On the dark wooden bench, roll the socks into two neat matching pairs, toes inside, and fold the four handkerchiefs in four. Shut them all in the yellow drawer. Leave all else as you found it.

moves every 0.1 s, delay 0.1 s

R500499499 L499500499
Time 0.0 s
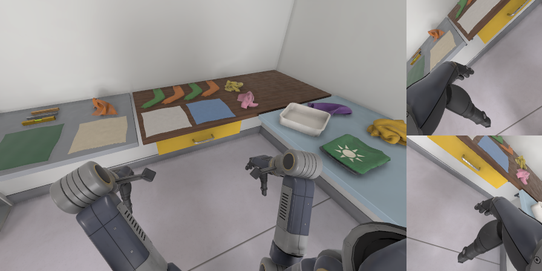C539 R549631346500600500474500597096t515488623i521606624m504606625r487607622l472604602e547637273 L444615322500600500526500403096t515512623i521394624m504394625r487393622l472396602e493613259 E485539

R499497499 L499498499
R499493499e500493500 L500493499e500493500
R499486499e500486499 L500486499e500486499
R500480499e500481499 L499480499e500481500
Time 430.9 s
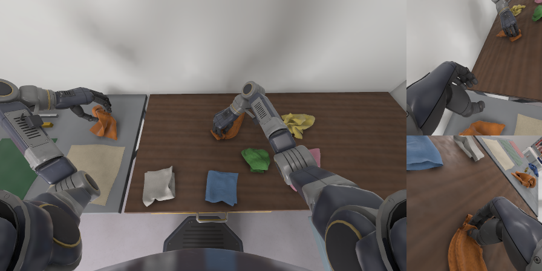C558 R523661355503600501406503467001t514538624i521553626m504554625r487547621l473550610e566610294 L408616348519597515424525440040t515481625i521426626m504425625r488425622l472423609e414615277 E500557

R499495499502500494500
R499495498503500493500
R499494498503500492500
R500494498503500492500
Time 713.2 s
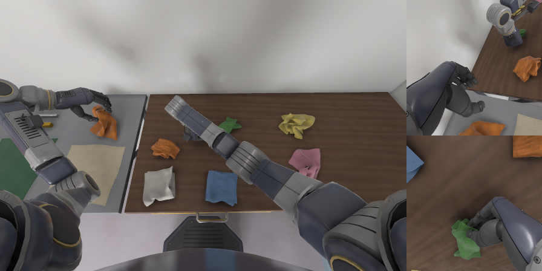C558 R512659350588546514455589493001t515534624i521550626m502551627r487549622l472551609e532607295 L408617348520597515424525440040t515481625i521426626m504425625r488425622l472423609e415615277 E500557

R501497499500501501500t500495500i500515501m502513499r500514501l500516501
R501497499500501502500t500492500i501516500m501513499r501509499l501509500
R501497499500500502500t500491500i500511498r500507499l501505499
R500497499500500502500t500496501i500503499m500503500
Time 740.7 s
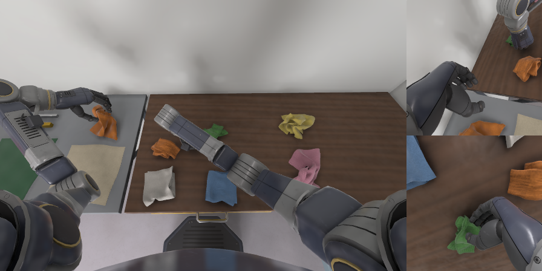C558 R501657343578552536453586478022t515528624i521566625m504566626r487566622l472568610e532612288 L408617348519597515424525440040t515481625i521426626m504425625r488425622l472423609e415615277 E500557

R497498497499500503500
R497498496499500503500
R497497496499500503500
R496496497499500504500
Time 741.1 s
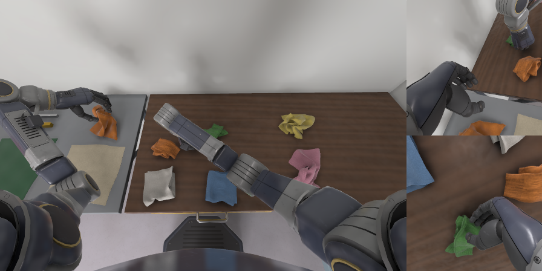C558 R499656342576556535450583476022t515528624i521566625m504565626r487566622l472568610e532613288 L409617348519597515424525440040t515481625i521426626m504425625r488425622l472423609e415615277 E500557

R497495498497500506500
R499492498496500508500
R500487498496500510500
R500485499495500511500
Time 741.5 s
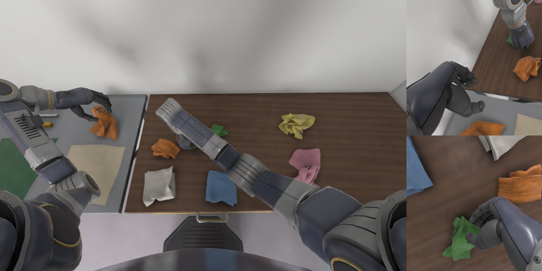C558 R497653341568566532440575472022t515528624i521566625m504565626r487566622l472568610e534613288 L409617348520597515424525440040t515481625i521426626m504425625r488425622l472423609e415615277 E500557

R501484499494500512500
R502484500494499513500
R503486500493498513500
R505487501492497513500
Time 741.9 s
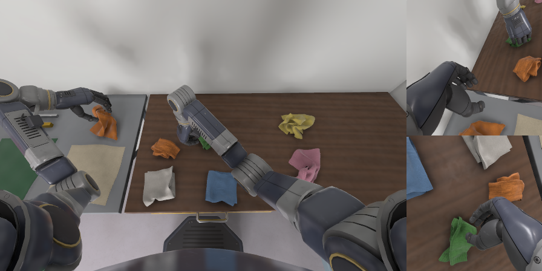C558 R497647341554580526428559465022t515528624i521566625m504565626r487566622l472568610e537614289 L408617348520597515424525440040t515481625i521426626m504425625r488425622l472423609e415615277 E500557

R506488502492496513500
R507489502493496512500
R509490503493497512500
R510490504493497512500
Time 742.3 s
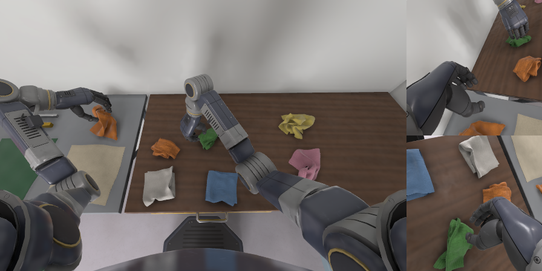C558 R499643342536592518420540455022t515528624i521566625m504565626r487566622l472568610e539613290 L408617348520597515424525440040t515481625i521426626m504425625r488425622l472423609e415615277 E500557

R511491504493497512500
R512493504493497511500
R512494505493497510500
R512495505494497509500
